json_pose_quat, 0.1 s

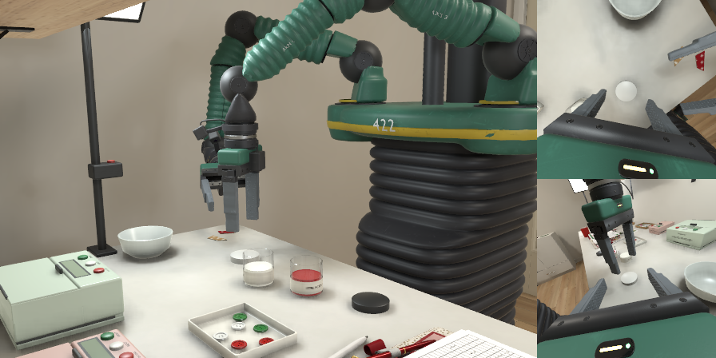R 479 -189 96, 40 85 -34, 91 -42 0, 87. L 523 -95 83, 0 0 -100, -87 -50 0, 85. Camera 1106 721 341, -61 -77 -17, -78 63 -2
{"right": {"position": [0.479, -0.189, 0.096], "rotation": [0.309, -0.692, -0.439, -0.483], "gripper": 0.087}, "left": {"position": [0.523, -0.095, 0.083], "rotation": [0.000, 0.865, -0.502, -0.001], "gripper": 0.085}}

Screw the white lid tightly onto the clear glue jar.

{"right": {"position": [0.480, -0.188, 0.096]}, "left": {"position": [0.523, -0.094, 0.081], "rotation": [0.000, 0.865, -0.502, -0.002], "gripper": 0.081}}
